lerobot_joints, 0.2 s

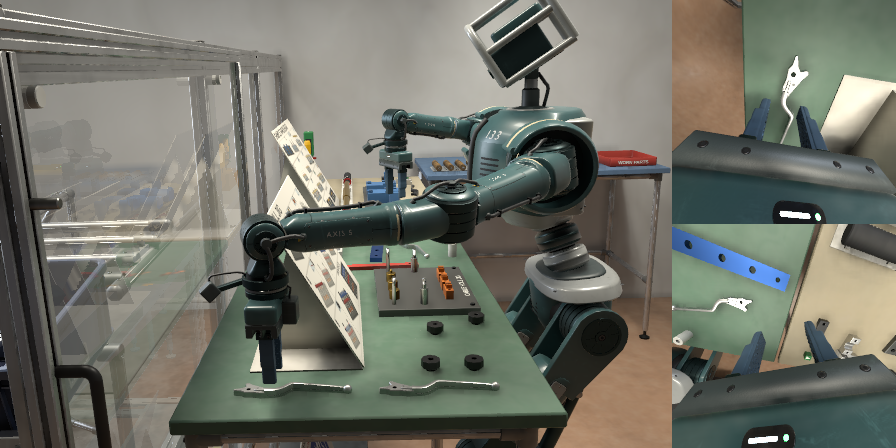R joints 111 96 -99 128 -85 100 4, 300 -400 135, 1 -1 -100, 47 -88 1, 56. L joints 81 47 -74 33 79 -90 161, 558 537 48, -1 0 -100, -7 -100 0, 38. Torso joints 368. Base. Camera 427 1428 493, 3 -97 -24, -100 -2 -4
{"right_j1.pos": 110.6, "right_j2.pos": 96.0, "right_j3.pos": -98.7, "right_j4.pos": 127.7, "right_j5.pos": -85.0, "right_j6.pos": 100.4, "right_j7.pos": 4.2, "right_grip.pos": 51, "left_j1.pos": 80.9, "left_j2.pos": 46.6, "left_j3.pos": -74.3, "left_j4.pos": 32.5, "left_j5.pos": 78.8, "left_j6.pos": -90.1, "left_j7.pos": 161.0, "left_grip.pos": 35, "t1.pos": 368.1, "forward.pos": 0.0, "left.pos": 0.0, "turn_left.pos": 0.0}

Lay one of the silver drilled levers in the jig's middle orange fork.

{"right_j1.pos": 110.6, "right_j2.pos": 95.9, "right_j3.pos": -98.7, "right_j4.pos": 127.7, "right_j5.pos": -85.0, "right_j6.pos": 100.4, "right_j7.pos": 4.2, "right_grip.pos": 51, "left_j1.pos": 78.7, "left_j2.pos": 45.1, "left_j3.pos": -73.8, "left_j4.pos": 29.9, "left_j5.pos": 78.7, "left_j6.pos": -87.6, "left_j7.pos": 160.3, "left_grip.pos": 35, "t1.pos": 368.1, "forward.pos": -0.1, "left.pos": 0.0, "turn_left.pos": 0.0}
